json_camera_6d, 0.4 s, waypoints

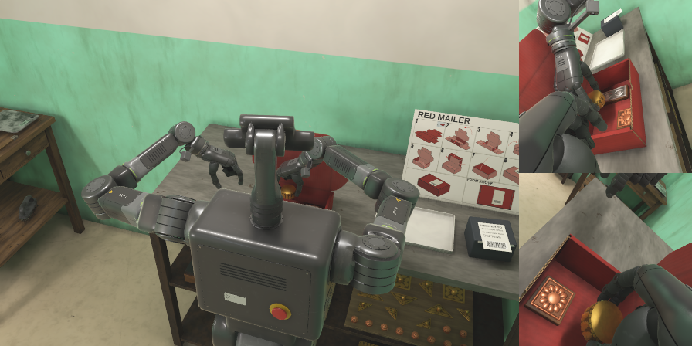R 97 61 1612, 5 78 63, -92 -21 32, 43, tips 15 18 124, 24 76 125, 7 77 125, -10 43 56, -22 41 51. L -97 33 1549, 20 83 52, -98 17 11, 36, tips 15 -11 125, 15 -82 125, 6 -43 74, -10 -40 66, -21 -39 59. Base. Camera 1944, -3 -80 -60
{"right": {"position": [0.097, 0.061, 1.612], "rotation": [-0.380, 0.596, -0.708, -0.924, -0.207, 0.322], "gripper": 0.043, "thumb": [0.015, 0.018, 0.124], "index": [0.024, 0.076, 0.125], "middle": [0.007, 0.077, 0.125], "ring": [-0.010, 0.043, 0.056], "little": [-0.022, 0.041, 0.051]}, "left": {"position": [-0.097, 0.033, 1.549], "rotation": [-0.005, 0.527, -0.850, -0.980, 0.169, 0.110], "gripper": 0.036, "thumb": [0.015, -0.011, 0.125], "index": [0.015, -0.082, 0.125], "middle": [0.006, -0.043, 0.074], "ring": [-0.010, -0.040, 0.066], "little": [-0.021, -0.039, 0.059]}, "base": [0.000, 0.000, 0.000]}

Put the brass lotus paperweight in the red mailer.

{"right": {"position": [0.095, 0.107, 1.650], "rotation": [-0.368, 0.604, -0.706, -0.929, -0.206, 0.308], "gripper": 0.028, "thumb": [0.016, 0.045, 0.117], "index": [0.022, 0.063, 0.123], "middle": [0.006, 0.064, 0.121], "ring": [-0.010, 0.043, 0.055], "little": [-0.021, 0.041, 0.052]}, "left": {"position": [-0.096, 0.032, 1.548], "rotation": [-0.005, 0.528, -0.849, -0.979, 0.169, 0.110], "gripper": 0.036, "thumb": [0.015, -0.012, 0.125], "index": [0.015, -0.082, 0.125], "middle": [0.006, -0.044, 0.073], "ring": [-0.010, -0.040, 0.066], "little": [-0.021, -0.040, 0.058]}, "base": [0.000, 0.000, 0.000]}
